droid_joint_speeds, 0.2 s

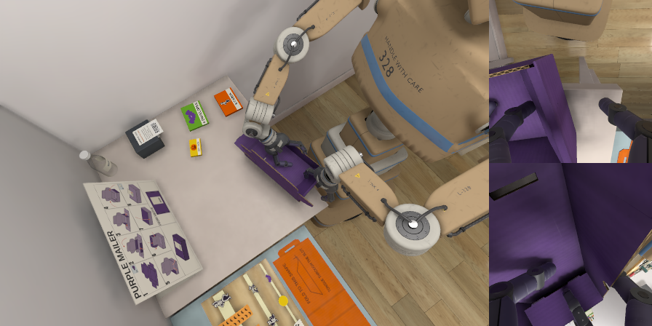R joints 77 -5 -125 39 -43 58 -28, 356 -15 28, -48 51 -72, -86 -13 49, 49, tips 0 -26 143, 0 40 148. L joints 81 14 -105 102 -71 -18 98, 340 112 35, 9 -6 -99, -20 98 -8, 79, tips 0 44 146, 0 -52 147. Torso joints 505. Base. Camera 603 254 971, -7 -34 -94, -92 39 -7

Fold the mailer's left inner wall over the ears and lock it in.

[0.00, 0.00, 0.00, 0.01, 0.00, 0.00, 0.00, 0.57, 0.000, 0.000, 0.000, 0.000, 0.000, 0.000, 0.05, -0.13, -0.08, -0.12, 0.02, 0.17, 0.41, 0.44, 0.000, -0.012, 0.000, 0.000, 0.013, 0.003, -0.001, 0.000, 0.000, 0.00]
